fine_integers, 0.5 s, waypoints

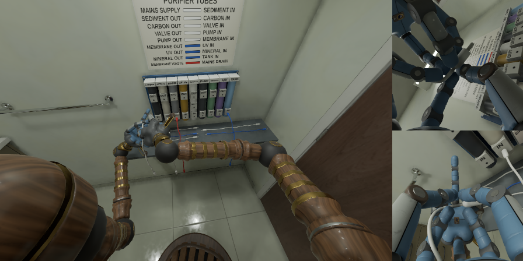R 545 383 1131, 67 67 -31, -30 -14 -95, 29, tips 0 -22 179, 23 0 179, 0 26 178, -22 1 178. L 566 404 1120, 37 -66 65, 31 -57 -76, 0, tips 0 9 179, 145 0 159, 0 -10 179, -145 0 158. Base. Head 15 44. Camera 115 25 1586, 69 19 -70, 26 -97 0
54465,38327,113063,-17238,8278,-4607,2865,0,-2188,17890,2255,-3,17905,-35,2636,17850,-2196,51,17820,56560,40387,112034,-2962,11178,-24203,0,0,915,17877,14505,1,15852,-2,-957,17890,-14526,-2,15787,0,0,0,2630,7664

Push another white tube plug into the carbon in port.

54452,38337,113075,-17241,8278,-4593,2022,0,-1218,17898,1191,-3,17923,-28,2729,17866,-1301,2,17872,56548,40382,112034,-2955,11177,-24211,0,0,-759,17111,14226,1,16082,-3,1597,16896,-14056,-2,16209,-8,1,4,2612,7668
